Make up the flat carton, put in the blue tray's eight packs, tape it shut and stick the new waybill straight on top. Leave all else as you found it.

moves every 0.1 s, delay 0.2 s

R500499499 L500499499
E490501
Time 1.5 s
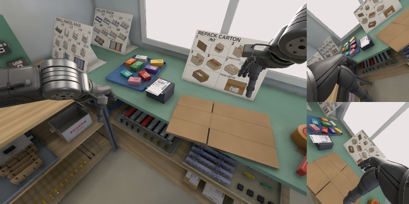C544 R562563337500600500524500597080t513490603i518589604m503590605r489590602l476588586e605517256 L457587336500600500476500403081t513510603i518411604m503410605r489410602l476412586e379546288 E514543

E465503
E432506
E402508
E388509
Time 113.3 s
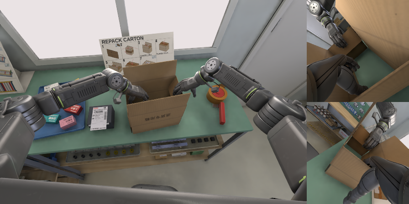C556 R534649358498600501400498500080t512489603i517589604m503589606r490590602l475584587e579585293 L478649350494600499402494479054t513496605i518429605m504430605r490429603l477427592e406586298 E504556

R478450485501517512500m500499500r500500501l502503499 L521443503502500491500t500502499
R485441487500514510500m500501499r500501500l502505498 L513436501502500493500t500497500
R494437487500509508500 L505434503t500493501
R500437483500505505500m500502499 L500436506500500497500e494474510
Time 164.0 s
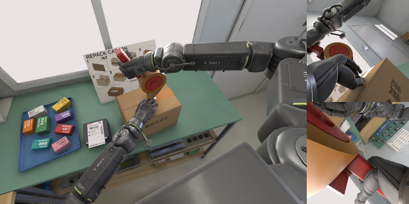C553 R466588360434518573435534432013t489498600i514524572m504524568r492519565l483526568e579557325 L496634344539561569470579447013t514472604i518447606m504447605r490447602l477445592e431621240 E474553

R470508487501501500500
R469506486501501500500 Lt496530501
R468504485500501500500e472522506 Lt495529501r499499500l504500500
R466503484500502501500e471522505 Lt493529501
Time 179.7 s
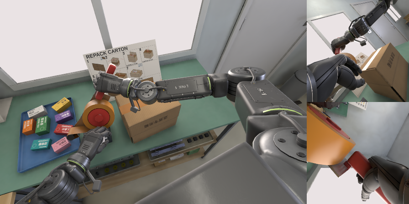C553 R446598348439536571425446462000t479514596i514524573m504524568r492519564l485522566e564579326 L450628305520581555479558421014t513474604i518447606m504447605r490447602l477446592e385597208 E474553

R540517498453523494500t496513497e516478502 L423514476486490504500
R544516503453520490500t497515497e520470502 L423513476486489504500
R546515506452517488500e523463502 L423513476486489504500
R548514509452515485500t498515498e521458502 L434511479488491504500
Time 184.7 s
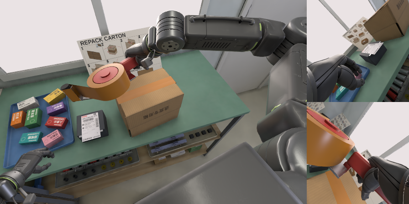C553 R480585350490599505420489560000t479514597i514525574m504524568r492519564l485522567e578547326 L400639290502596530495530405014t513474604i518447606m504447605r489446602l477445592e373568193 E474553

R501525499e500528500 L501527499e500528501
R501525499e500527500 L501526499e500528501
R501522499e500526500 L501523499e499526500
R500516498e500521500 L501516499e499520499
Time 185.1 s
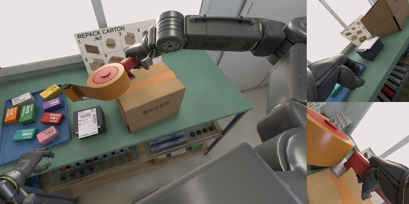C553 R480585350490599505420489559000t479514597i514525574m504524568r492519564l485522567e578547326 L400639290502596530495530405014t513474604i518447606m504447605r489446602l477445592e373568193 E474553

hold
L500503499
hold
R501499499
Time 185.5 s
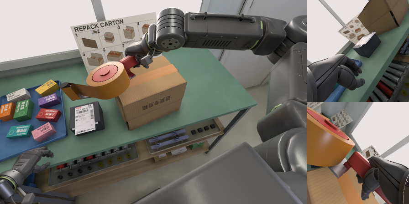C553 R480584350490599505420489560000t479514597i514525574m504524568r492519564l485522567e578546325 L400637290502596529495530405014t513474604i518447606m504447605r489446602l477445592e373567193 E474553

hold
hold
R502492522509500507500 L513485514501497491500t500502501i500498500m500498501r500499500l500498500
R503486544520501512500 L526470528501495482500t500507501i500493500m500493501r500493500l500493500
R507479563530500515500 L538457540500495477500t500512500i500487500m500488500r500490500l500489500
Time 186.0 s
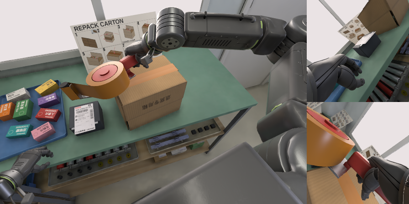C553 R480584350490599505420489559000t479514597i514525574m504524568r492519564l485522567e578546326 L400637290502596529495530405014t513474604i518447606m504447605r489446602l477445592e373567193 E474553

R513476568535499516500 L544452544499496476500t500516500i500483500m500485500r500485500l499484500
R520472567538496515500 L548450543498497479500t500518500i500482500m500484500r500483500l500484499
R526468564540494514500 L550450541497498481500t500519500i500482500m500481500r500482500l500484497
R532464558543491512500 L552450539496499484500t500519499i500482499m500481500r500480500l500486495e500511554
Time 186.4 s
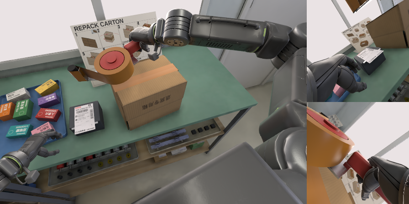C553 R481578370476591535424460551000t479514597i514525573m504524568r492519564l485522567e582549323 L412625302523593530507529405042t512487605i518433606m504434606r489434603l476431592e372570200 E474553

R537462552545488511500 L552450538495500486500t500515498i500487498m500485499r500487500l500489495
R542461544546485509500 L553451538495500488500r500492499
R546462537546483507500 L554452539495500490500r500496499
R550464528545482505500 L555453539495500492500
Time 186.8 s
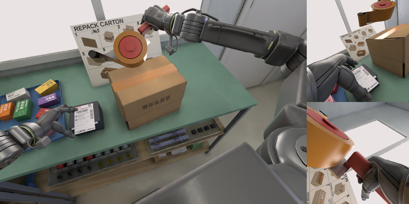C553 R490565390461561568427434518000t479514597i514524573m504524568r492520564l485522567e588554319 L428609315539589526513522403081t512509604i518413605m504413605r489413603l476414587e372574216 E474553

R554465521545482503500 L555454540495499494500e523497577
R558466513545483499500 L555455541495498495500
R561467506544485495500 L555457542496497496500
R566471499540488489500 L555458544497496498500
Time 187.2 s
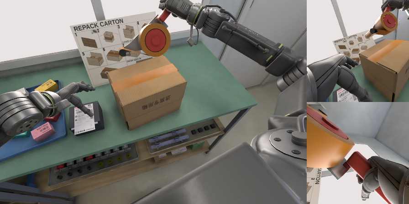C553 R505553399443522580431435469000t479514597i514524573m504524568r492520564l485522567e591564314 L446595327546586520516515402081t512511603i518414605m504411605r489410602l477412586e376576238 E474553

R570476493534491482500 L554460544497495499500
R575484489526495475500 L549465541498495500500e546478560
R573492487517499472500 L541472534499495500500e539473547
R555496489509501477500 L527482522e525478529
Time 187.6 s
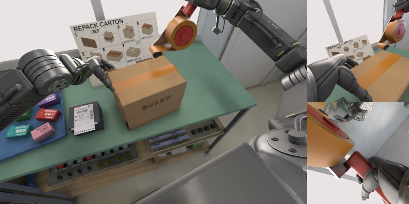C553 R525544399434496575430465437000t479514597i514524573m504524568r492520564l485522567e593564312 L463582341548586518520509402081t512511603i518415605m504411605r489410602l477412586e389571261 E474553

Le514487515
R510496495 L503496503
L498498500501499500500
hold
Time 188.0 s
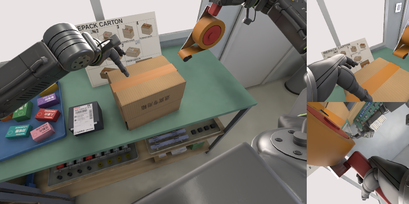C553 R542544397434503575425489435000t479514597i514524573m504524568r492520564l485522567e598556308 L472576349547586519523508403081t512511603i518415605m504411605r489410602l477412586e398564273 E474553

R500498498
R501498497500500499500
R500498497
hold
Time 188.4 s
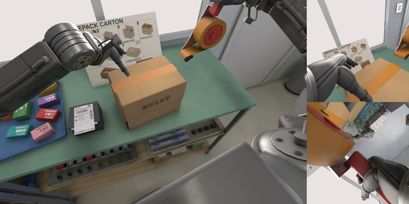C553 R542544396434504575425490435000t479514597i514524573m504524568r492520564l485522567e598556307 L472576349547586519524509403081t512511603i518415605m504411605r489410602l477412586e399564273 E474553

hold
hold
hold
R498498497 L498499498
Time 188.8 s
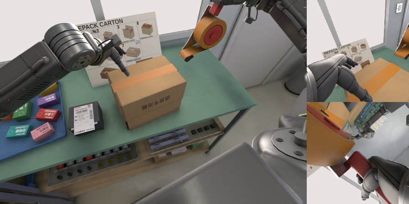C553 R542544396434504575425491435000t479514597i514524573m504524568r492520564l485522567e598556307 L472576349547586519524509403081t512511603i518415605m504411605r489410602l477412586e399564273 E474553

hold
hold
hold
hold
R497508496500497499500 L499512498
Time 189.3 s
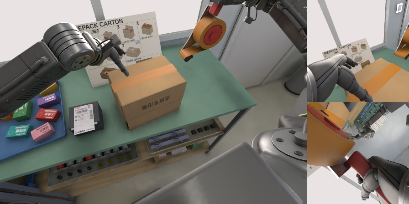C553 R542544396434504575425491435000t479514597i514524573m504524568r492520564l485522567e598556307 L472576349547586519524509403081t512511603i518415605m504411605r489410602l477412586e398564273 E474553

R494517495501495499500 L499525498
R492525495501493500500 L498536498
R491527495501492500500 L498540498
R491527495501493500500 L498538498
R490526494501494499500 L499534497
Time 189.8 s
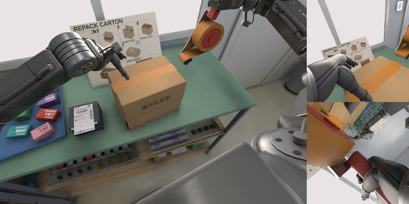C553 R540548396431503573428491432000t479514597i514524573m504524568r492520564l485522567e597557308 L471582349547586519524509403081t512511603i518415605m504411605r489410602l477412586e398568272 E474553

R490525493 L500530497e502514496
R489523492 L500525497
R487519491 L500519498
R485513490 L499514498
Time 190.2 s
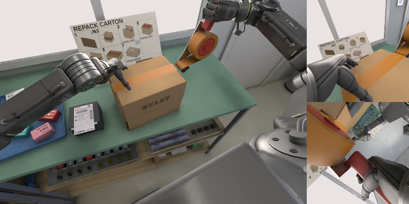C553 R538557395426502568432492427000t479514597i514524573m504524568r492520564l485522567e596560309 L471593349547586519524509403081t512511603i518415605m504411605r489410602l477412586e398574270 E474553

R483506489 L499509498
R482501489 Lt499499500r499501501
R481497490
R480496490 Lt497499500
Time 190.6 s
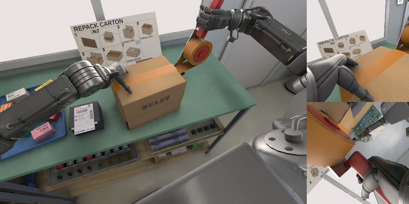C553 R532562392426502567433493426000t479514597i514524573m504524568r492520564l485522567e597562309 L471597349547586520523509403081t515511603i518415605m504411605r492409601l477412586e398576270 E474553

R480495489i499499498 Lt496499500
R480495490 L501508500500499500500r496502501
R485496492 Lt495498501
R490497495t498514498
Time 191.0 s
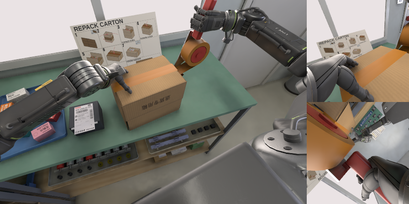C553 R527562390426503567433494426000t478513596i514524572m504524568r492520564l485522567e597561308 L471597349547586520524509403081t515512603i518415605m504411605r492409602l477412586e398576270 E474553

R495498497498500502500 Lt495497501r495502501
Rt499515499 Lt494497500
Lr495502501
Lr494502501
